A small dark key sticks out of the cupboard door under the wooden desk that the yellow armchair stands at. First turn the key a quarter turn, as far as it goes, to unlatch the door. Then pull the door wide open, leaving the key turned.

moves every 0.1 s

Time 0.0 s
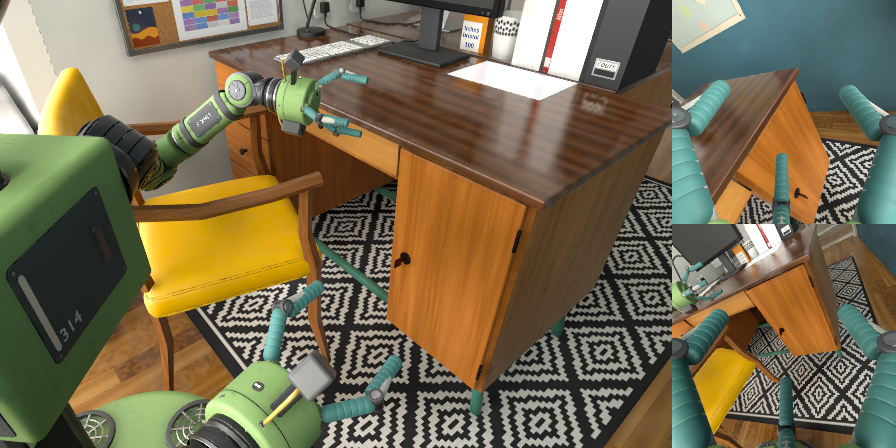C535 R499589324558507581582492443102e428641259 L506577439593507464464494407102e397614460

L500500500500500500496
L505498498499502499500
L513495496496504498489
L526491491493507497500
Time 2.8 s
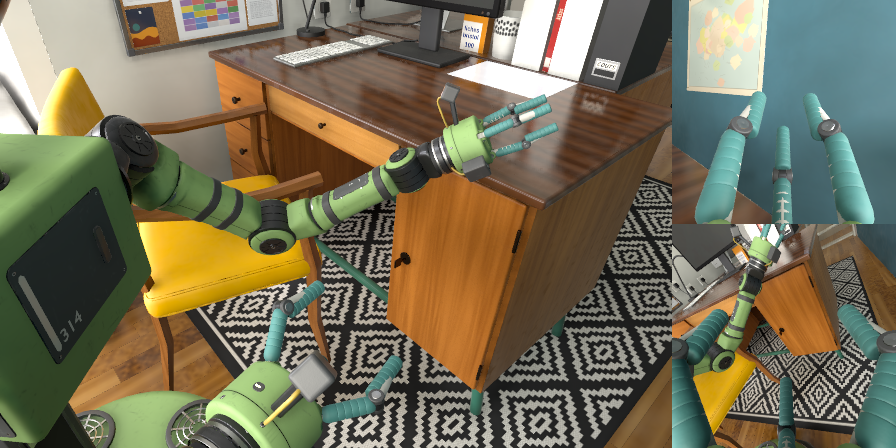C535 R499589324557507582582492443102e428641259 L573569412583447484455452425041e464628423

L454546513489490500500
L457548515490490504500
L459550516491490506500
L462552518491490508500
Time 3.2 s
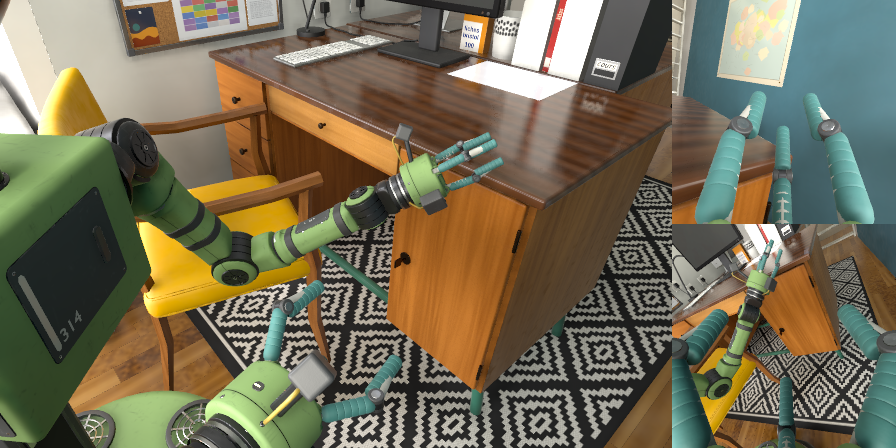C535 R499589324557507582582492443102e428641259 L558587418587451501468441426041e446642417

L465554518490489510500
L469555520490488511500
L471556521489488511500
L474557523489487511500
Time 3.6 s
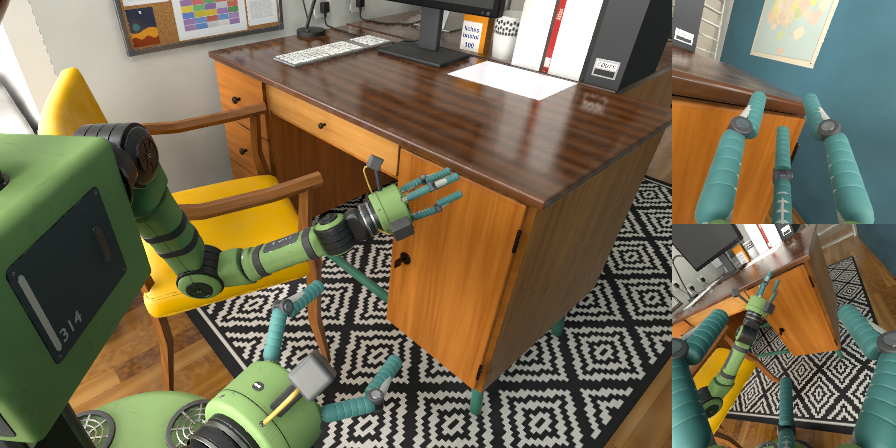C535 R499589324557507582582492443102e428641259 L546607426591464520487428431041e429649415

L475558524489486511500
L477559525489486511500
L478560526489486510500
L480559527489486510500
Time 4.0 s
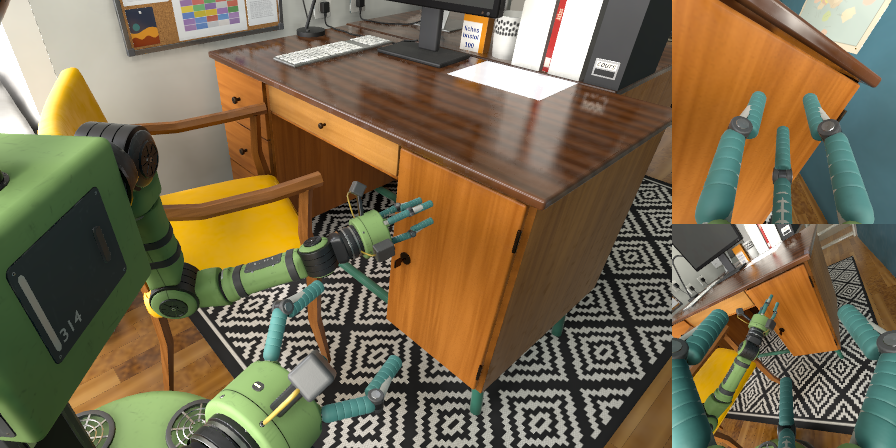C535 R498589324557507582582492443102e428641259 L538628435590480539508419441041e419652405

L481560528489486509500
L482559529490487508500
L482559529491487506500
L484554527493488505500
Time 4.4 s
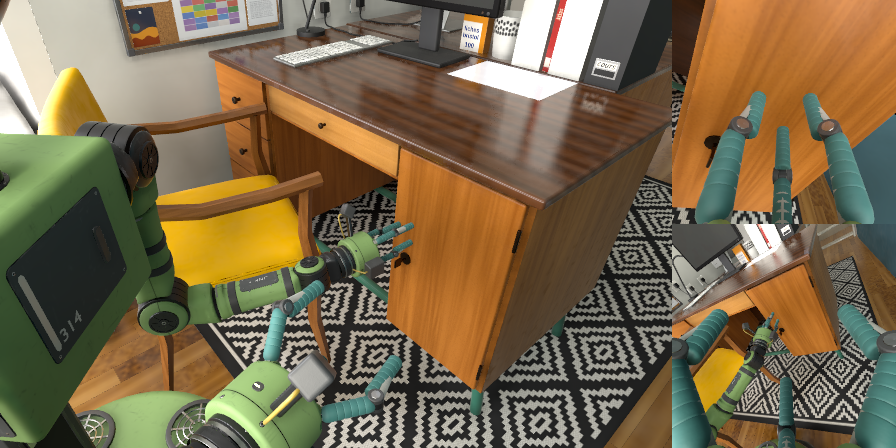C535 R499589324558507582582492443102e428641259 L531649445583494555525415454041e416652395

L486547524494490504500
L490535519496493503500
L493525513497495502500
L496514507
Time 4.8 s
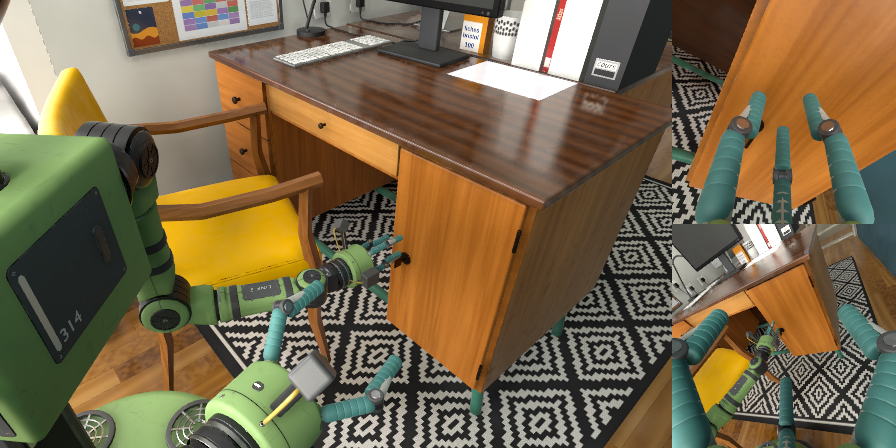C535 R499589324558507582582492443102e428641259 L528662452578500562531414461041e416652397

L498507503
hold
hold
hold
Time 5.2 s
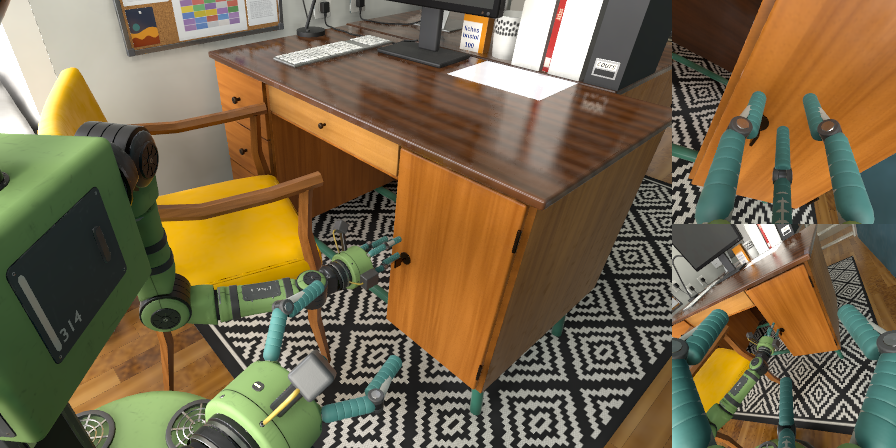C535 R499589324557507582582492443102e428641259 L527663452578500563532413461041e416652398

R500503500 L500502500
R500509500e500509500 L500509500e501509500
R500518500e500518500 L500518500e501518500
R500526500e499526500 L500528500e501525501
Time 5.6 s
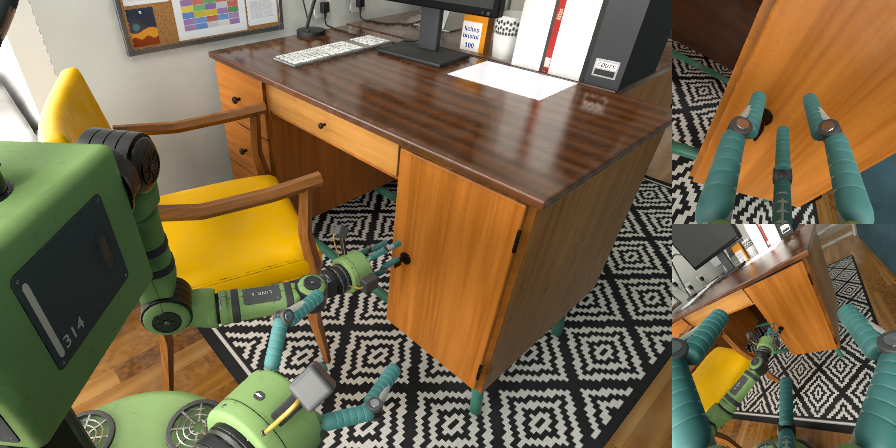C535 R498593324557507582582493443102e427644259 L527667452578500563532413461041e416655398

R500530500e496527501 L501530500e501526503
R500529500e496527501 L500529500e501525504
R500527500e498525500 L500526500e500525502
R500524500e501524500 L500524500e500525500
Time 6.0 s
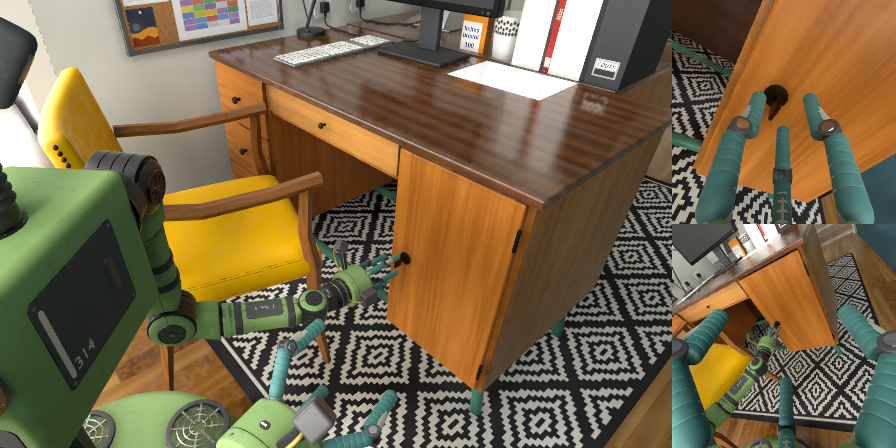C535 R499604324558507582582492443102e426654259 L527677452578500563532413461041e416664399

R500520500e505523499 L500520500e501525496
Re507515499 Le501518495
hold
hold
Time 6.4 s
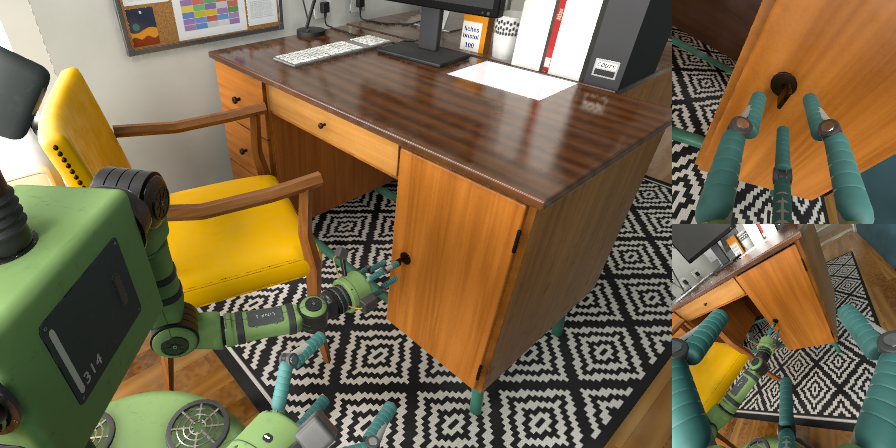C535 R499607324558507582582492443102e428660259 L527681452578500563532413461041e416671398

hold
hold
hold
L504499503500499500500
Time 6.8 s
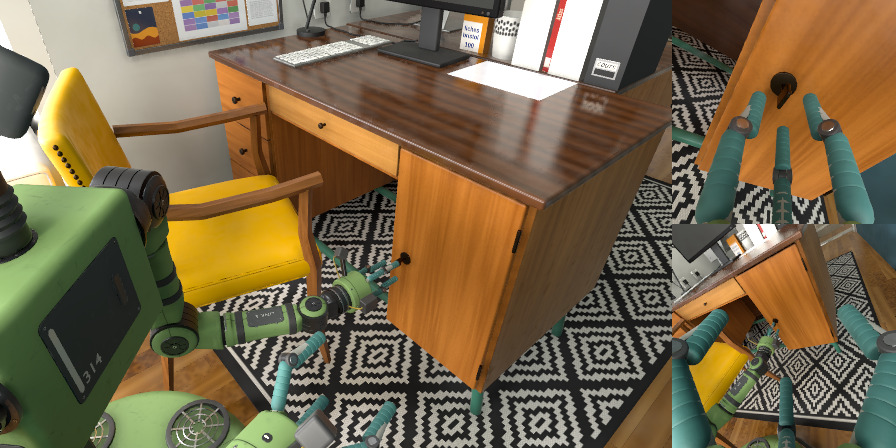C535 R498607324557507582582492443102e428660259 L527681452578500563532413461041e416671398

L508498505
L511497508
L511499508
L508499507
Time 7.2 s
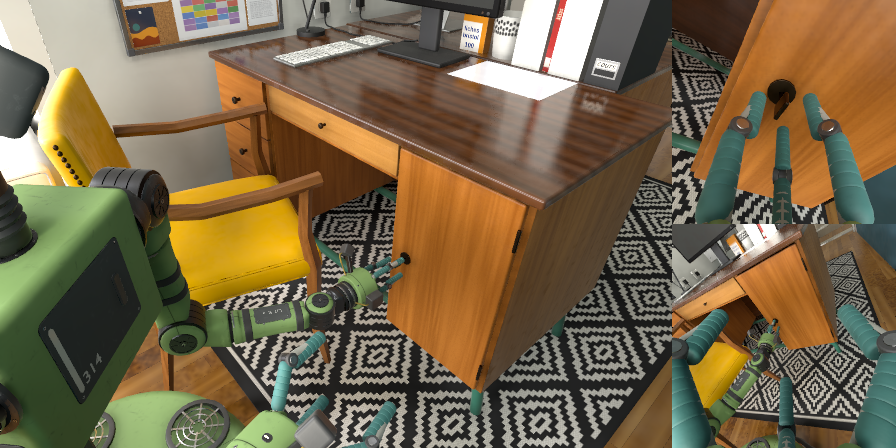C535 R498607324558507582582492443102e428660259 L531680455577500564532413461041e420670399

L505500505
L502500502
hold
hold
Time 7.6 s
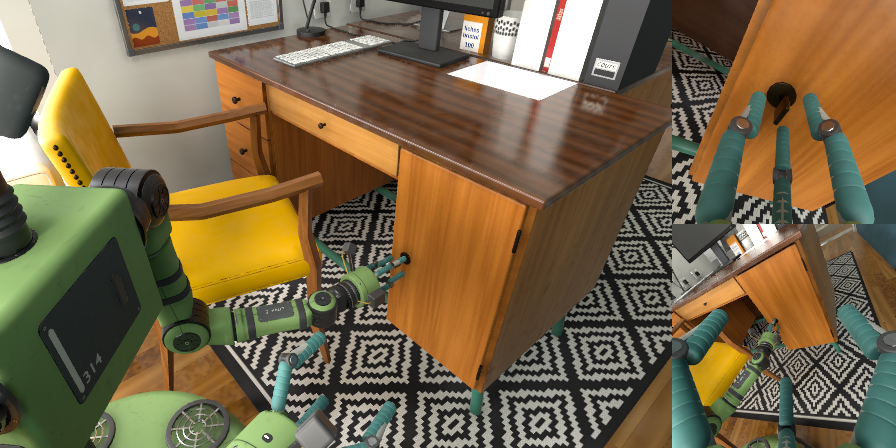C535 R499607324557507582582492443102e428660259 L532680456577500564532413461041e421670400

L500501500500500500460
hold
hold
L500500500
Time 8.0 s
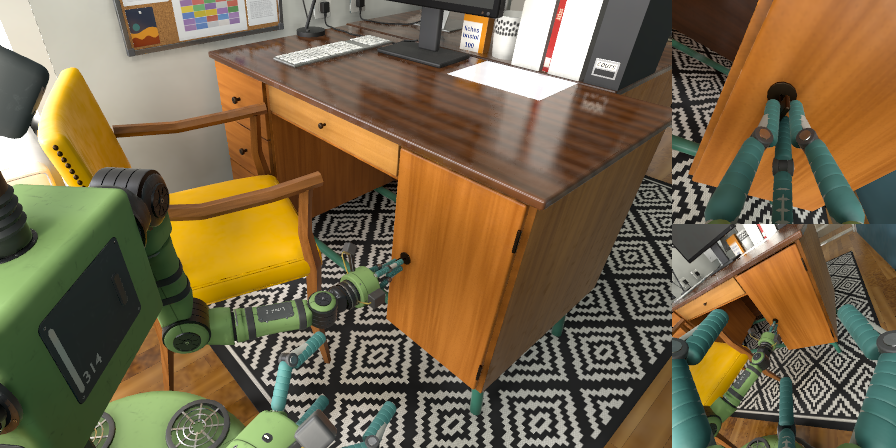C535 R499607324557507582582492443102e428660259 L532680456577500564532413461011e421670400

hold
hold
L500500500502500501500
L500501500511500508500
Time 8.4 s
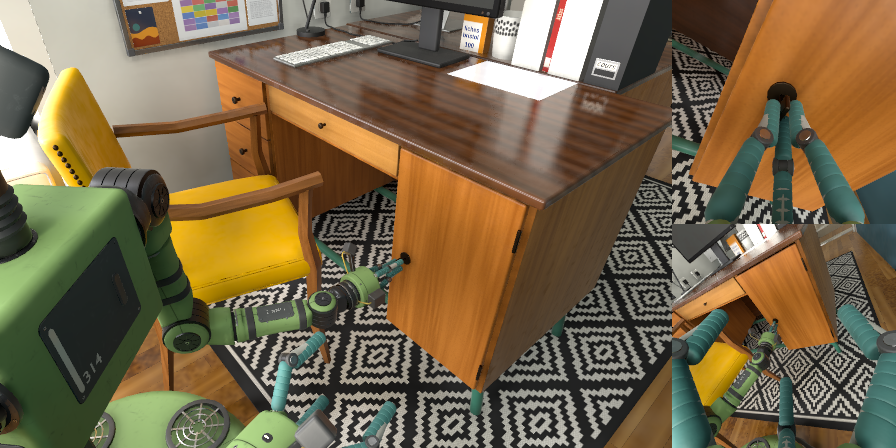C535 R498607324557507582582492443102e428660259 L532680456577500564532414461010e421670400

L500501500522500518500
L500501500535500529500
L500502500544500536500
L500502500549500540500
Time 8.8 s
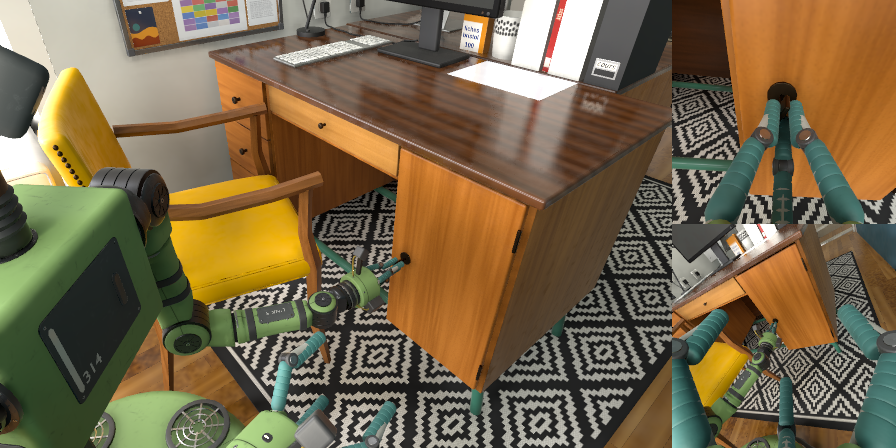C535 R498607324557507582582492443102e428660259 L532681456577500564556453432010e422670399

L500502501550500541500e504500489
L500501501549500540500
L500501501546500538500
L500501500539500532500
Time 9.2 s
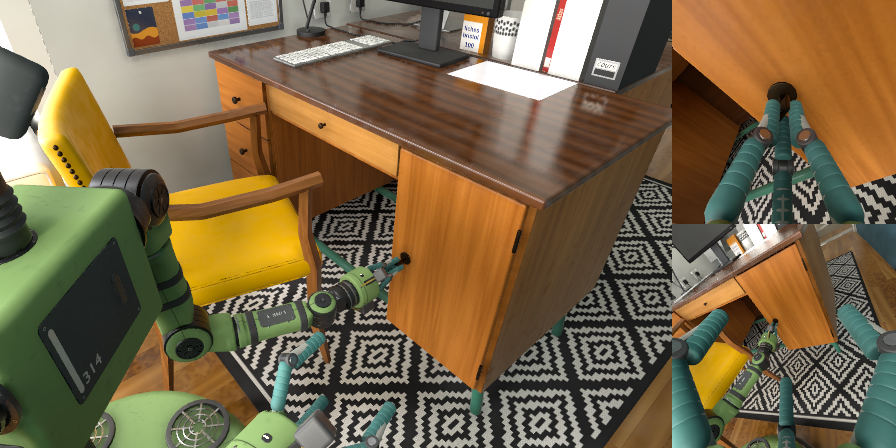C535 R498607324558507582582492443102e428660259 L531681456577500564561526426010e423670395

L499501500531500526500
L497501496519497516500
L492501491509495508500
L486501482502493502500
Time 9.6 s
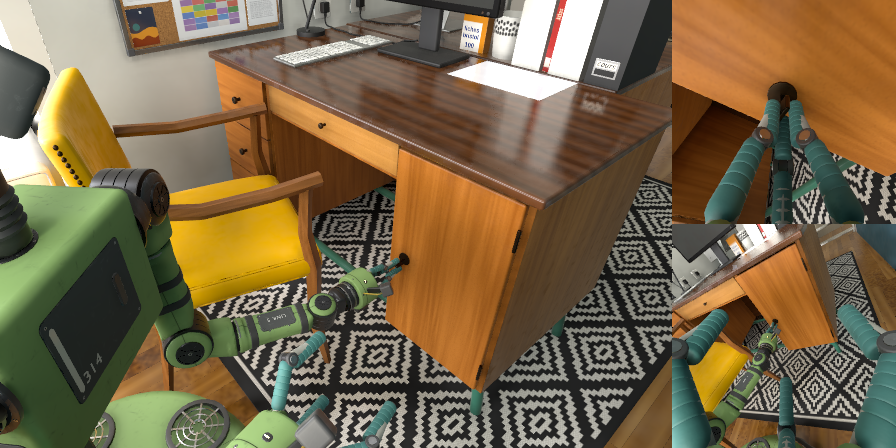C535 R499607324557507582582492443102e428660259 L530681455575499566557552436010e424670391

L480501474500493501500
L477501466500495500500e475499484
L475501459e465501496
L475501452501500500500e461501505
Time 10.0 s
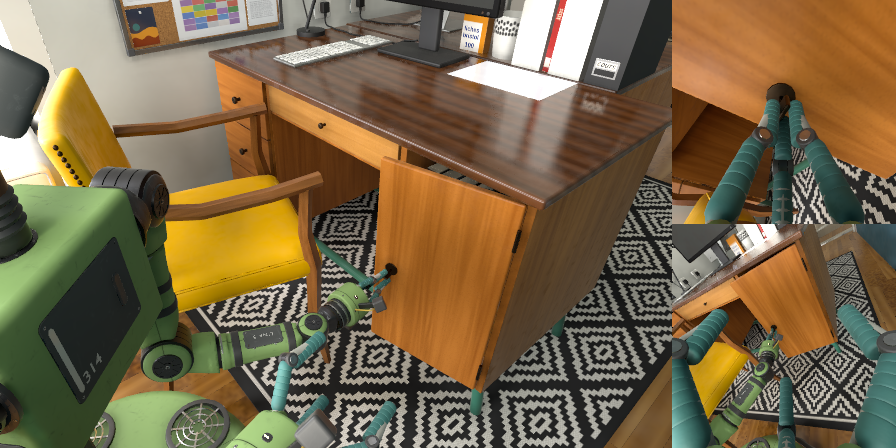C535 R499607324557507582582492443102e428660259 L522681445569500572562551441011e417669383

L477501447501501500500e464500507
L481501443501501501500e472500509
L485501441501501501500e481500505
L491501440501501501500e491500504
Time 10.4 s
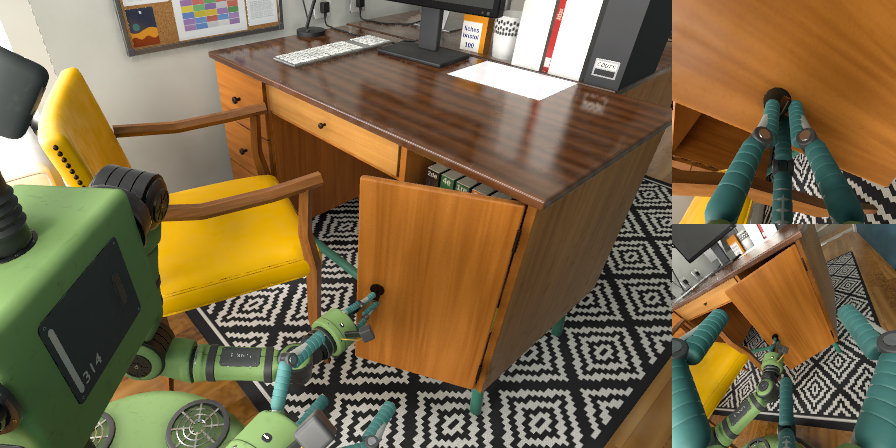C535 R498607324557507582582492443102e428660259 L514681423567500574564551442011e407669384

L495501440501501501500e501501504
L501501442501501501500e510501504
L504501447e516502503
L507501457501502501500e518501502
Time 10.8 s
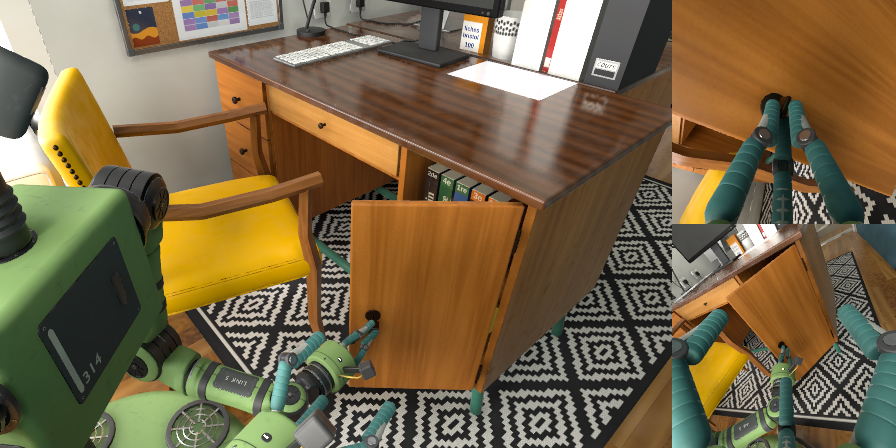C535 R498607324558507582582492443102e428660259 L513681404565500576565551444011e410669383

L507501469e515501500
L506501482
hold
L504502498501502500500
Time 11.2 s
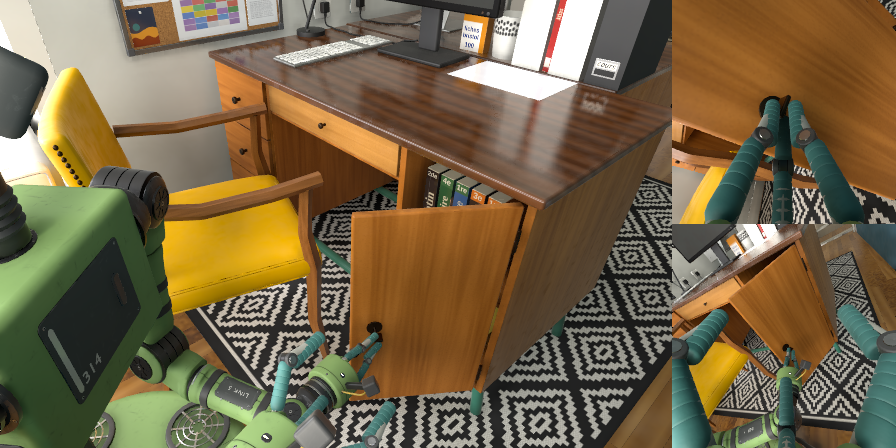C535 R498607324558507582582492443102e428660259 L514681397566500575565551443011e413669382

hold
hold
hold
hold
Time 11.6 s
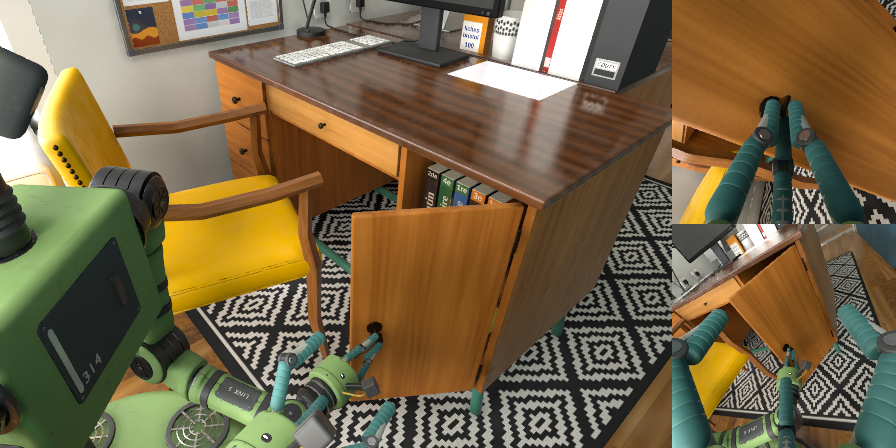C535 R498607324558507582582492443102e428660259 L514681397566499576565551444010e414669382

Le506503516
Le513504530
Le520504540
Le524502541
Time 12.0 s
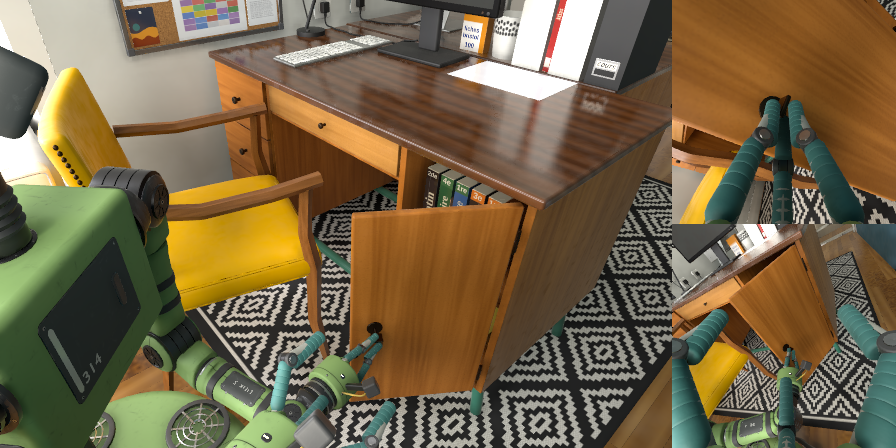C535 R498607324557507582582492443102e428660259 L514681397565500576565551444010e417670389

Le526500540
Le528497538
Le530494536
Le532491533
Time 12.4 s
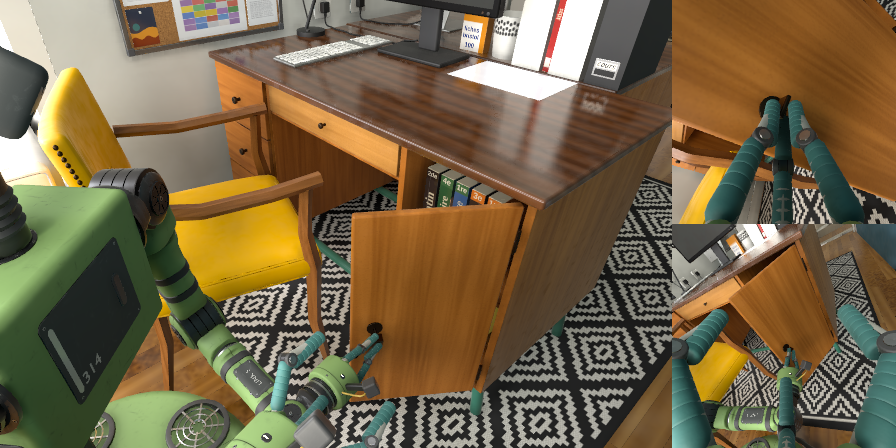C535 R498607324558507582582492443102e428660259 L514681397566500575565551444010e427670402

Le533489530
Le533487527
Le533486524
L504502497e532486515
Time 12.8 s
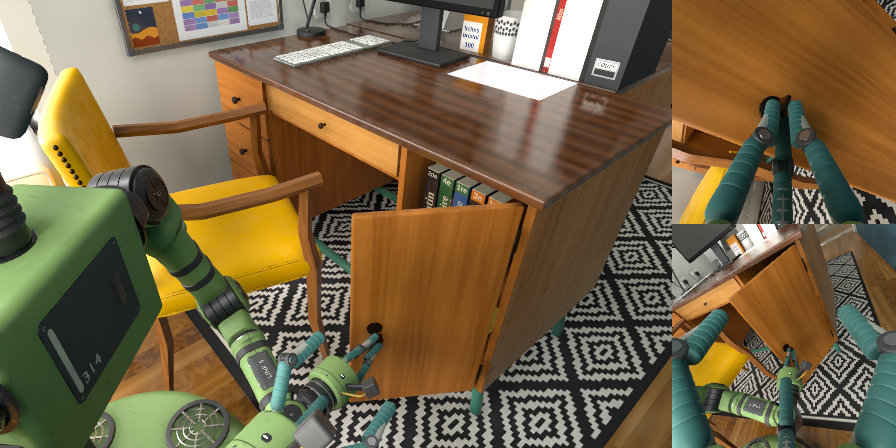C535 R498607324558507582582492443102e428660259 L514681397566500575565551444010e438666410

L507501488e527490500
L511501475500501501500e521495480
L518502460500501501500
L525502451
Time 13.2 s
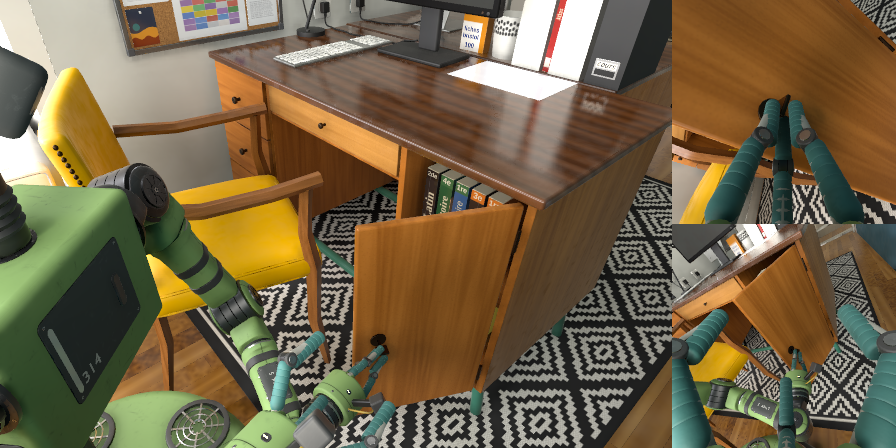C535 R498607324558507581582492443102e428660259 L517681387564500577566551445011e446663405

L532502446501501501500
L535502450501501501500
R501501500 L535502458500500501500
L531502468
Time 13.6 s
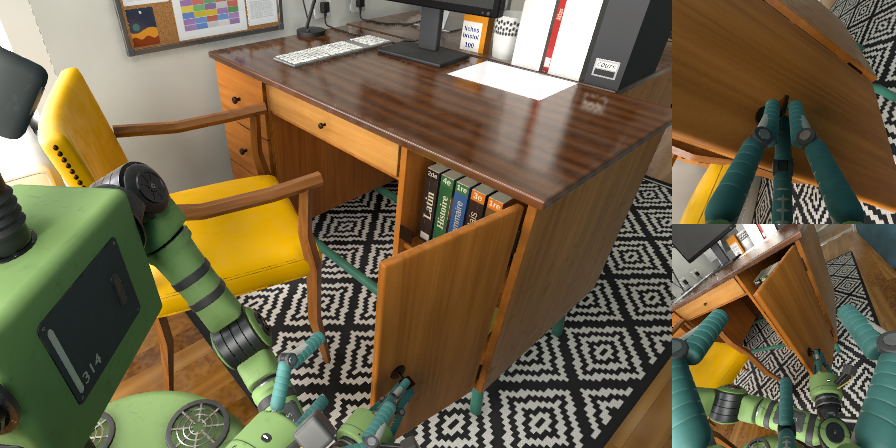C535 R498607323558507581582492443102e428660259 L527681369563500578567551446011e454658381

L525502479
L517502488
hold
hold
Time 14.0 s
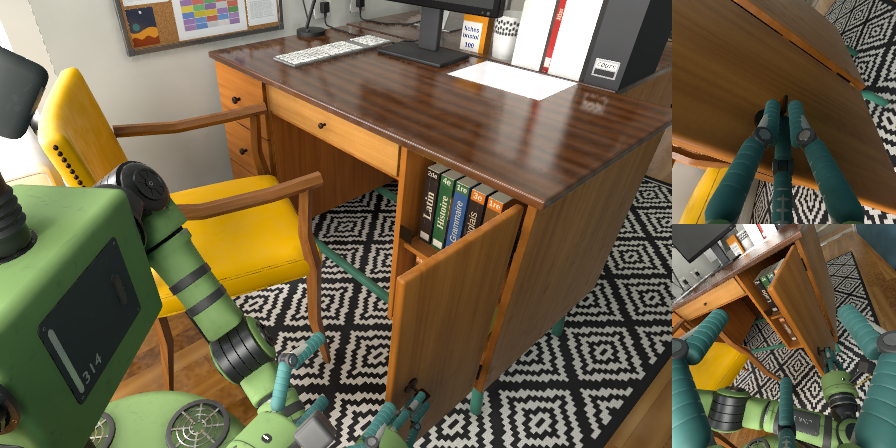C535 R498607323558507581582492443102e428660259 L532681364563500578567551446010e457652370

L504502503501501501500
L503502503
hold
hold
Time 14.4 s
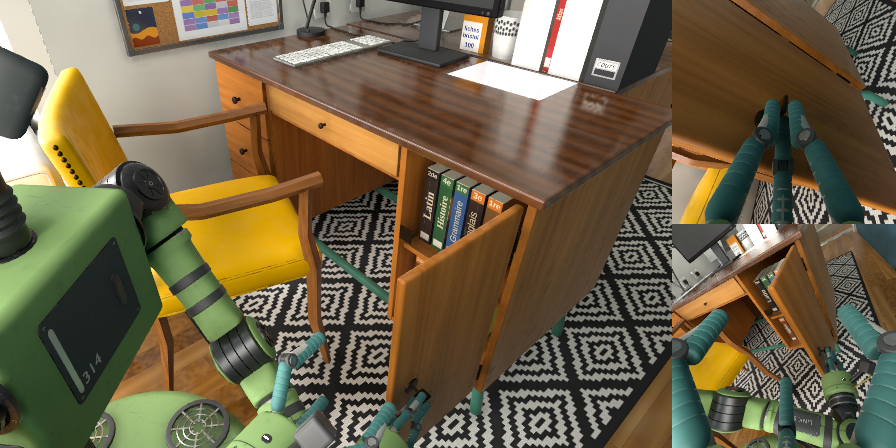C535 R498607323558507582582492443102e428660259 L532681364563500578567551446010e457651369

L503502503501501501510
L503502503501501501505
hold
hold
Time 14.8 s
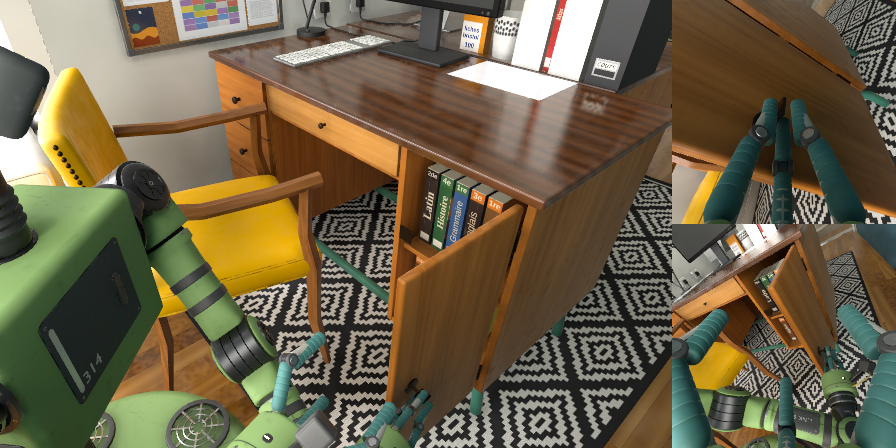C535 R499607324557507582582492443102e428660259 L533681364564500577566552446015e457652370

L502500495500503500505
L506499483500508500500
L509493470500514500521
L510483458499519500500e502503509
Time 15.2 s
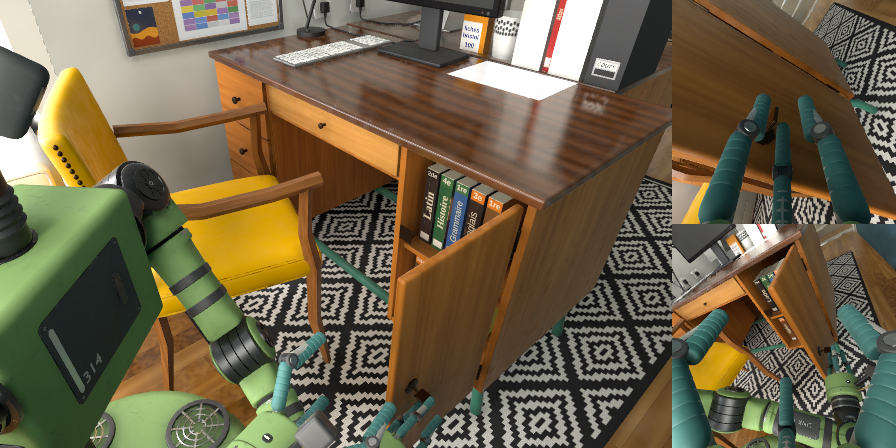C535 R499607323557507582582492443102e428660259 L535680357572500570560552439040e457652369

L508472455499522500539
L504461455500522500500
L499457462501518500540
L497461473501514499531
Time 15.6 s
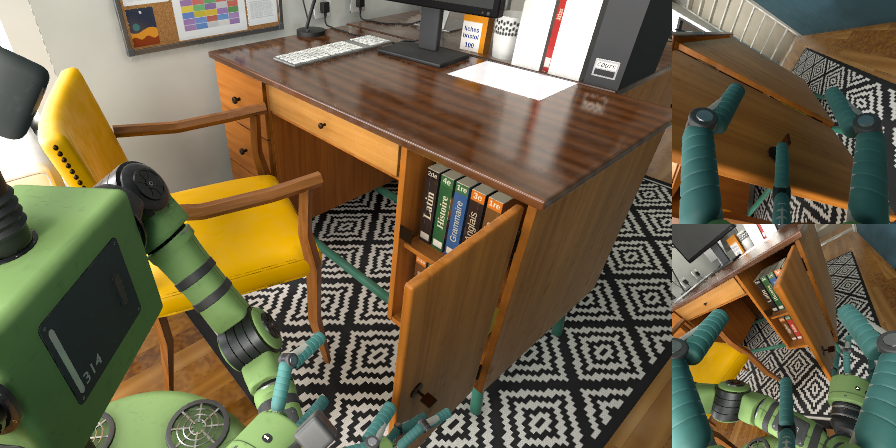C535 R498607324557507582582492443102e428660259 L536667342587500550542552426091e459653376

L498472483500509499500
L498486492
L500495497
hold
